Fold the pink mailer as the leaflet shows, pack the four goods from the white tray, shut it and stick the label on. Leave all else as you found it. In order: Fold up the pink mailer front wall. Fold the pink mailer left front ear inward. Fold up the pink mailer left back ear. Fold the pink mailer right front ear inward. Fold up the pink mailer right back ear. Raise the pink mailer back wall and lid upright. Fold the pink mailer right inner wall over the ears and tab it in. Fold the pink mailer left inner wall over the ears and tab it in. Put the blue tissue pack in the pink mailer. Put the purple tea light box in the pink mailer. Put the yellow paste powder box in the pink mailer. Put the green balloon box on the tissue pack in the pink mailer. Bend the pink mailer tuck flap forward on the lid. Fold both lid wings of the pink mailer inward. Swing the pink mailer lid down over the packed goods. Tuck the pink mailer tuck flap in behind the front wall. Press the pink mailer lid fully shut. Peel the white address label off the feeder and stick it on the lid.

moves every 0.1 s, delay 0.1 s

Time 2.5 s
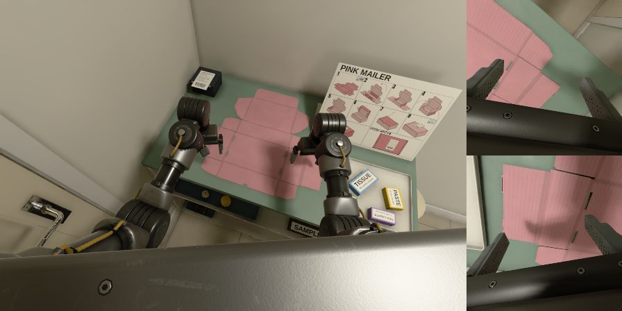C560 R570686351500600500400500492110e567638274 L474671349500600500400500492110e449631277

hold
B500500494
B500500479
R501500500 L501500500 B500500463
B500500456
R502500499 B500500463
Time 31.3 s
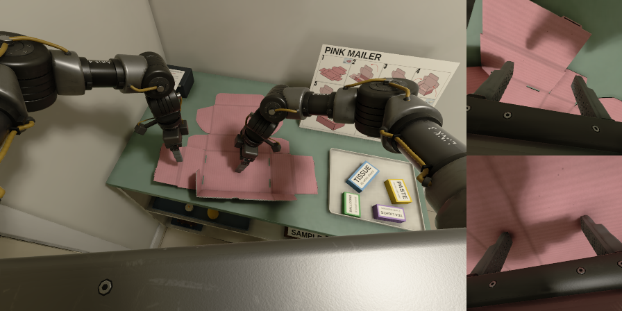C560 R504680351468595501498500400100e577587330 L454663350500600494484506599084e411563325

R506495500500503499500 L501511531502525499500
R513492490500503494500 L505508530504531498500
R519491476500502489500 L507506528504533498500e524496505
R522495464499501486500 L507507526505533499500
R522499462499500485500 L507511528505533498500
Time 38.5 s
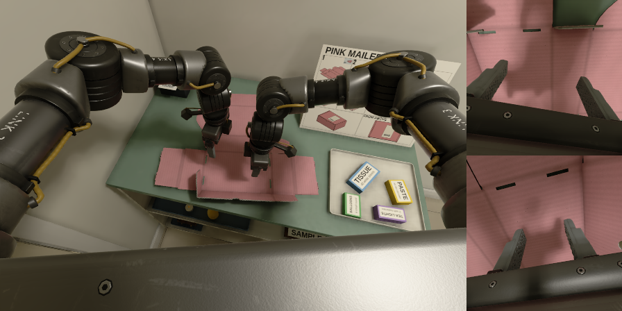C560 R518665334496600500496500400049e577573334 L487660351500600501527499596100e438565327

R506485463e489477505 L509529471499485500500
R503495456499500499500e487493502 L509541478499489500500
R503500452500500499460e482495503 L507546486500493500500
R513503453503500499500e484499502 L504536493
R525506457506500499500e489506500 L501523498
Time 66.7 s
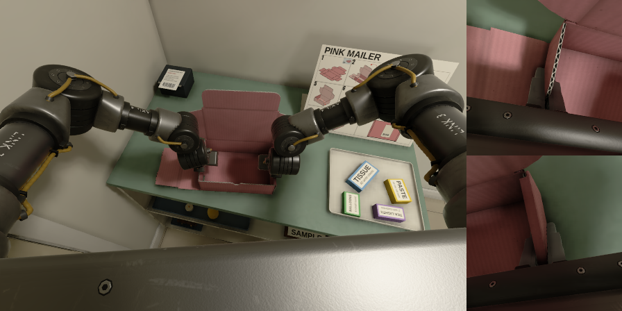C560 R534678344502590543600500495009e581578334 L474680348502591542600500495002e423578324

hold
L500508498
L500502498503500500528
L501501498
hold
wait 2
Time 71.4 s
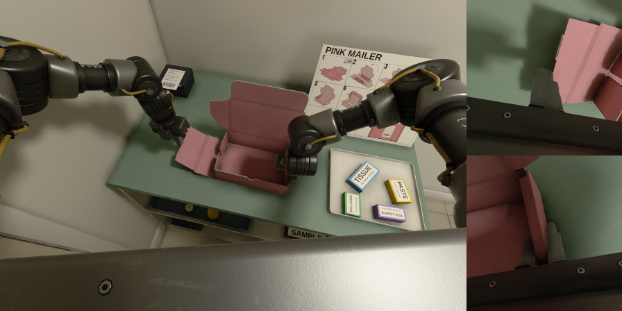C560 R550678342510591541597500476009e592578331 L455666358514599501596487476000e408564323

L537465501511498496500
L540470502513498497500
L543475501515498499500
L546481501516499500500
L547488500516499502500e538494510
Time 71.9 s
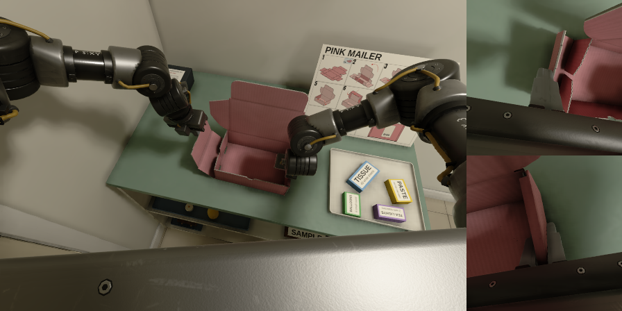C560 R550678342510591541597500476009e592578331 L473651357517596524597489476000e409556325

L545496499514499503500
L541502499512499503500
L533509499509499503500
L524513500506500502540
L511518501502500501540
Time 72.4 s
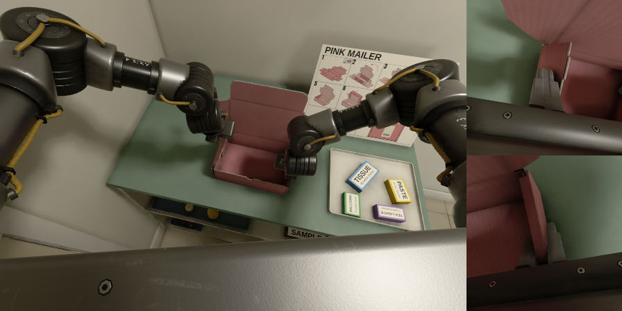C560 R549678342510591541597500476009e591579331 L492650356511589543597499477000e428557328

L502521503500500500540
L497522503500500500540
L497523503
L500523502
L504522502499500501496
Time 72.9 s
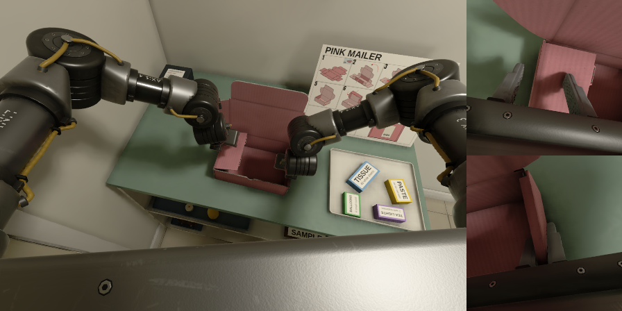C560 R550678342510591541597500476009e592579330 L493659356511589545597499476057e432564328

L504522501
L506523501500500500490
L505523501500500500500
L504523501499500500495
L502523501
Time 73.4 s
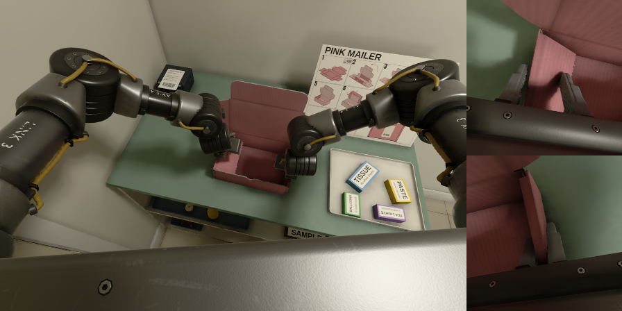C560 R549678342510591541597500476009e592579331 L495669355511589545597500477043e435572326

L500523502
L501517502
hold
hold
hold
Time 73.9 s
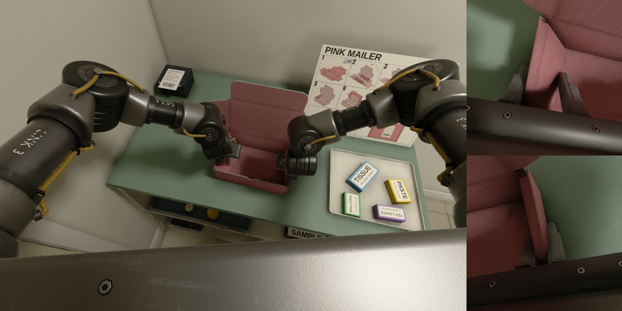C560 R549678342510591541597500476009e592579331 L495675355511589545597500477043e436577325

L498502503500500500494
L496501503500500500490
L493500504500500500490e496496501
L495500503499500500478e496493502
L494500504
L495501504
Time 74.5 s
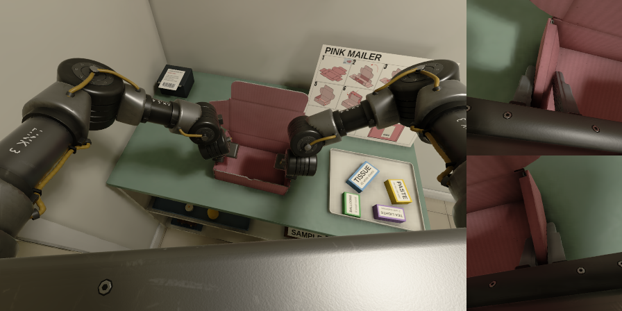C560 R549678342510591541597500476009e592579331 L493675356512589545597499477024e435576325

hold
hold
L500502503501501501492
L500502503500500501492
L503502502500500501495
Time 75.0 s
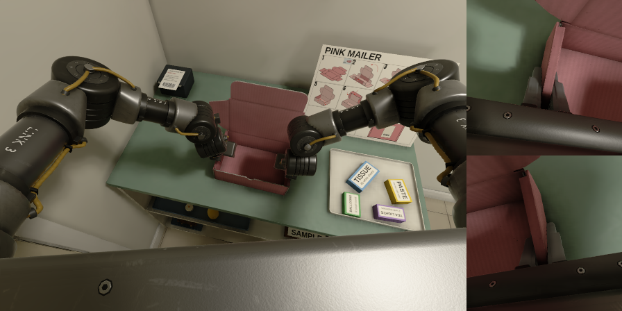C560 R550678342510591541597500476009e592579331 L491675356511589545597499477009e433575325

L503502502500500500495
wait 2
L503507502500500500505
L503512502
L503518502
L503522502
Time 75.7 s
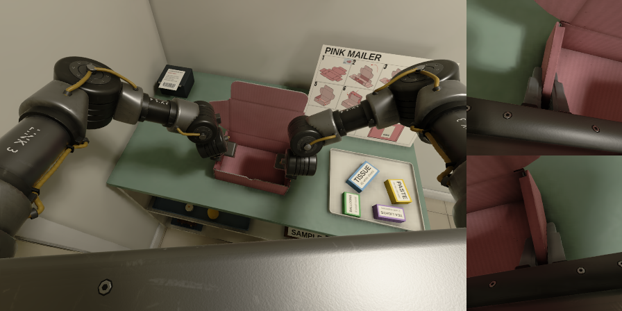C560 R550678342510591541597500476009e592579331 L491675357510589545597500477009e434575326

L502522502499500500505
hold
hold
L502515502
L502515502500500499500
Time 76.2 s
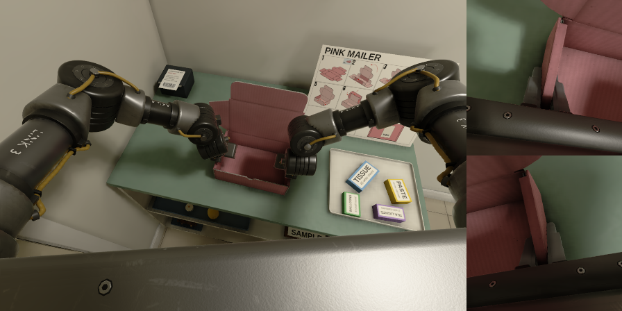C560 R550678342510591541597500476009e592579331 L491677357510589544597501476009e434577326

hold
hold
R500514503504500499510 L503515502500500499510
R500514504504500499509 L503516502500500499509
R500517504 L503518502
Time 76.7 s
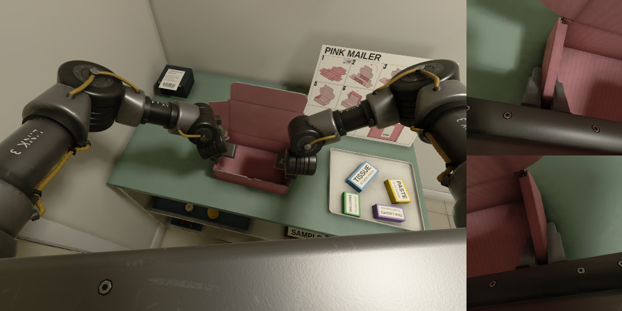C560 R550678342510591541597500476010e592579331 L491677357510589544597501477009e434577325

R501518504e492512498 L502520502
R501518505
L502517504
hold
R501503504500500500500 L501503504500500500500
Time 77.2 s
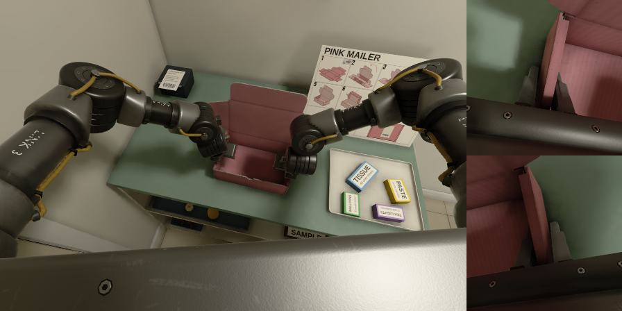C560 R549680342508592538597501477018e593578331 L491679356510591540597499476018e434577325

hold
L501502506
L500502502
R500502501
R500498500505501498506 L499497500505500499506
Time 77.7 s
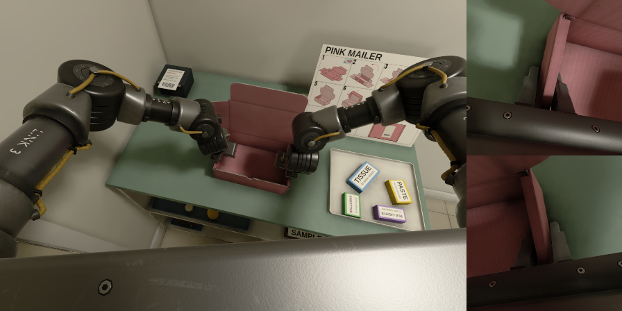C560 R549679341507593536597501477018e593577330 L491678355510592538597499476018e434576324

R502490500510502496500 L499487500508499498500
R500477496512502495500 L498473495509499498500
R496463489e468484513 L496459486
R495455483503500499540e462463518 L492454478
R498455481501500500540e457451519 L488456475501500500500
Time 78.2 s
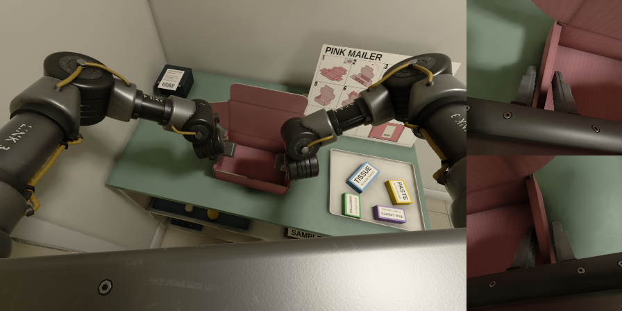C561 R549671339512588546597500476024e586575332 L490669353511588546597500477024e430572325

R512466485498504500534e476452513 L480466472
R530482491494509501500e518465502 L469479467
R544495495491513503500e562483489 L461488463
R551504496490514505500 L459492461
R552506497490514506500e588500467 L469494469
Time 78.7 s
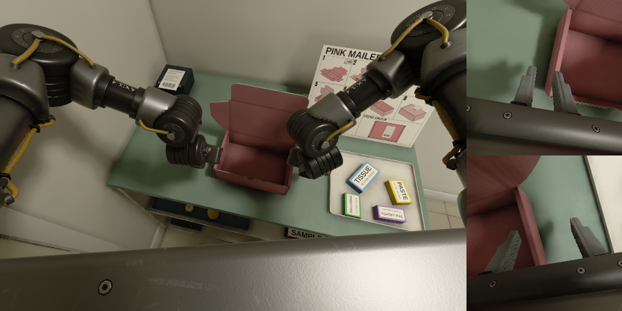C560 R558658333514591540594500466072e587557335 L479654338512587547597499476024e421562326

R553506497490514505500e583503460 L482497483
R553506497492515504500
R553507497495515503500
R553507497498515502500 L500502500
R554506497499516501500
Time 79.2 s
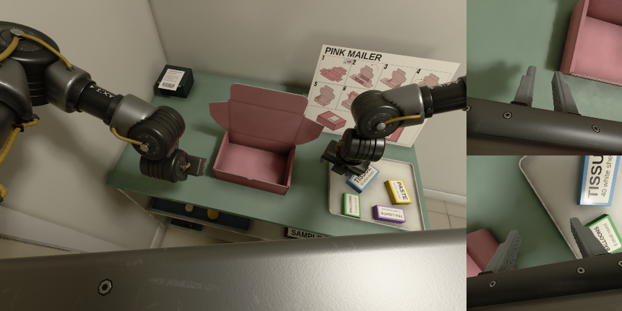C560 R584661332515596522583500444072e624558318 L471652330512587547597500476024e415560325

R554506496500517501500
R554506496501516501500
R543506497501513500500
R524503498
hold
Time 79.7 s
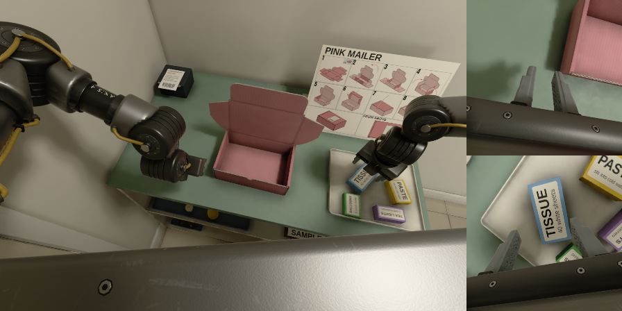C560 R609663331518597518565502424072e641557300 L471652330512588547597500477024e415561325

hold
hold
hold
hold
R500500499 L500500499
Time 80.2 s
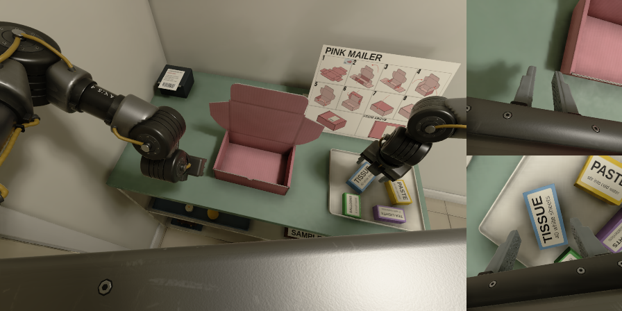C560 R611664330519597518564502423072e643557299 L471652330512588547597500477024e415561325

R499499498 L499499498
hold
R500499498
L500500499
hold
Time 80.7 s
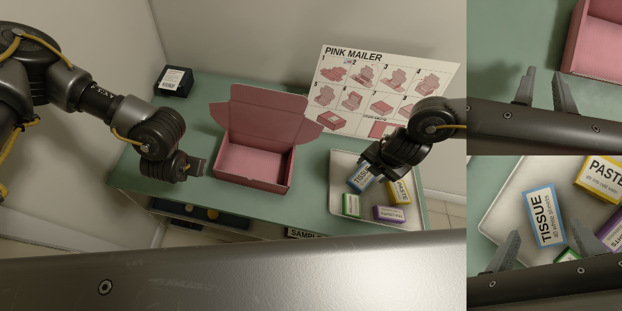C560 R611663330519597518564502423072e643557299 L471652329512588547597500477024e415560325

hold
R502513502498498501500
R504526504497496501500
R505531504497496501500
R503528503498497501500
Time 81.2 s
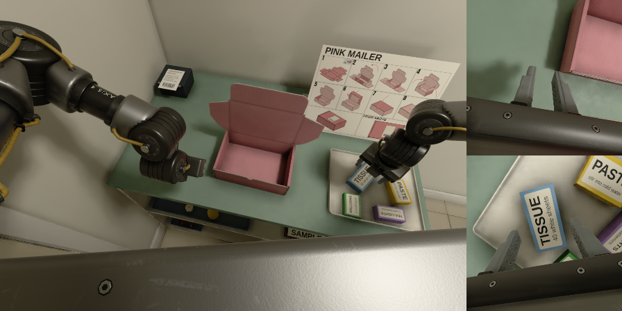C560 R612668330518597516566500425072e642559299 L471652329512588547597500477024e415560325

R501524501
R500520500
R499512499
hold
R500501500
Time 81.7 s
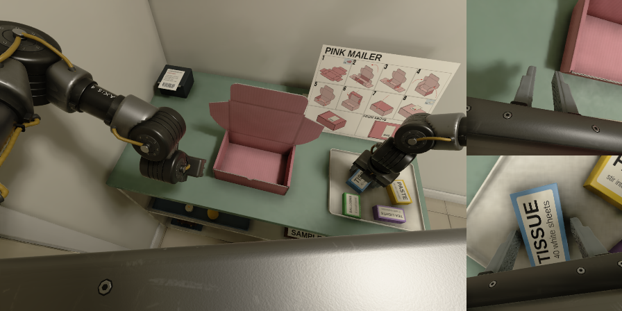C560 R613679331517598515568499427072e639566301 L471652329512588547597500477024e415560325

R500500500500500500497
R500500500500500500496
R500499500
R500499500500500500497
hold
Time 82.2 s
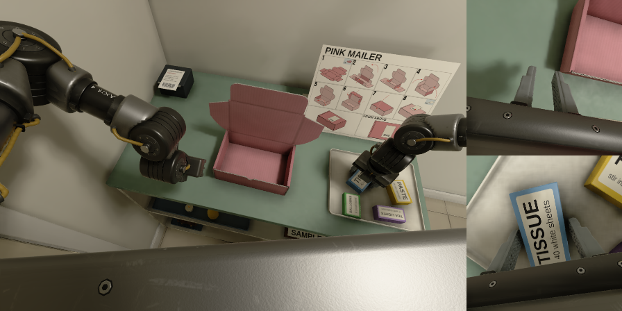C560 R613679331516598515568500427065e639566301 L470652329512588547597500477024e415560325

R500500500500500500497
hold
R500500500500500500497
hold
R500500500500500500497
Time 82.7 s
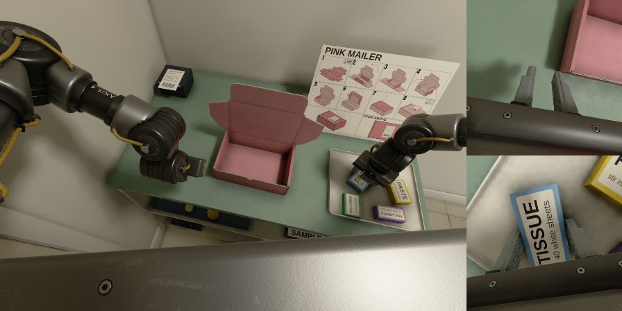C560 R613679331516598515568500427059e639566301 L470652329512588547597500477024e415560325

hold
R500500500500500500497
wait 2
R500498500
R500491500
R500483500
R499478500
